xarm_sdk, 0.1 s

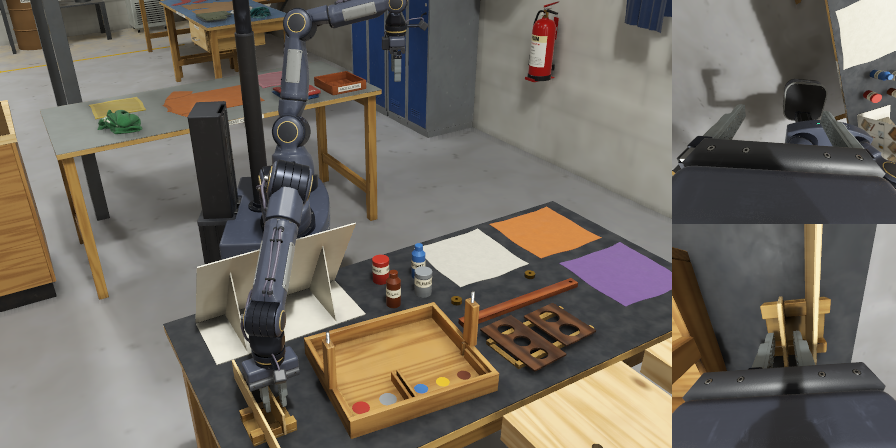R 64 -756 56, 0 0 -100, -90 -43 0, 25. L 408 271 482, 0 0 -100, 0 -100 0, 110. Base. Camera 242 -1803 1060, -2 88 -48, 100 0 -4
right.set_servo_cartesian([64.3, -755.8, 56.3, -179.9, -0.1, -64.7])
right.set_gripper_position(197)
left.set_servo_cartesian([407.9, 271.4, 482.2, -180.0, 0.1, 0.0])
left.set_gripper_position(850)
base.move(0.0, 0.0, 0.0)

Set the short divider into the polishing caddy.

right.set_servo_cartesian([64.2, -755.8, 56.3, -179.9, -0.2, -64.7])
right.set_gripper_position(23)
left.set_servo_cartesian([408.0, 271.7, 482.1, -180.0, 0.1, 0.0])
base.move(0.0, -0.1, 0.0)
